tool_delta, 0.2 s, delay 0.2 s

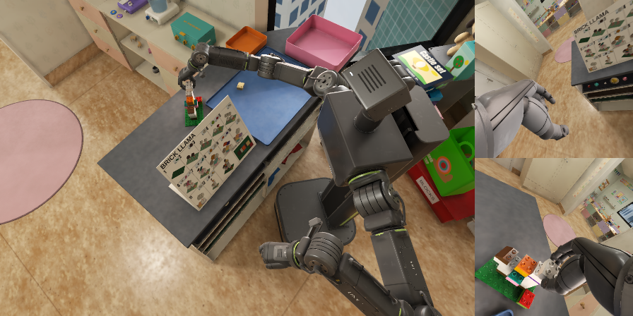R -289 993 884, 1 100 -1, -100 1 -9, 26, tips 13 18 105, 19 56 105, 5 57 105, -9 35 47, -18 35 42. L 57 797 99, 0 100 0, 99 0 -11, 30, tips 13 -10 104, 12 -69 105, 5 -37 63, -8 -34 55, -17 -32 50. Base. Camera 1157, -5 89 45, 100 6 0

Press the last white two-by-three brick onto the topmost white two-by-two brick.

R500510519498499499485t502521494i499488497m500490496r500500500l501500500 L501502499500500500501t499500501i500500500m500500500r500500499l500500500 B500500500
